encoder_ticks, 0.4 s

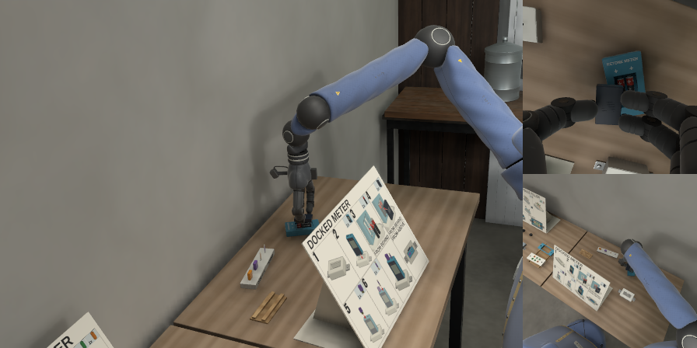R joints 141 20 -129 100 -66 44 -119, 748 -101 67, -1 -1 -100, 19 -98 0, 24, tips 0 -25 159, 15 21 160, -15 21 160. Torso joints 355. Base. Camera 168 1326 894, 40 -82 -40, -91 -40 -10
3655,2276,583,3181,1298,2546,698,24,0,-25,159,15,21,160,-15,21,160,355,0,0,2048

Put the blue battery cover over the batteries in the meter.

3651,2288,555,3182,1309,2531,512,9,0,-17,156,15,15,157,-15,15,157,355,0,0,2048
